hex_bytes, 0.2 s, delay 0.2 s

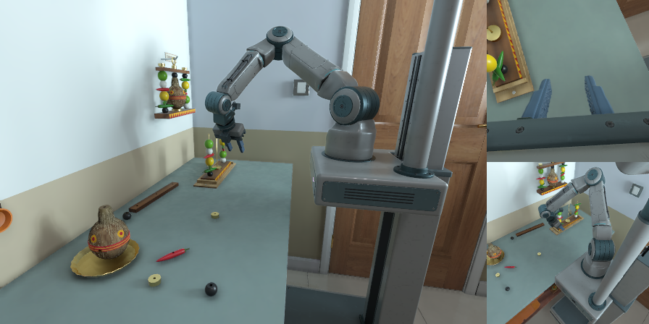R -28 235 987, 25 82 52, 90 1 -44, 44. Base. Camera 434, 0 28 96, 100 -1 0

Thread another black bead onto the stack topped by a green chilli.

59F93E7028008008009A7800800800
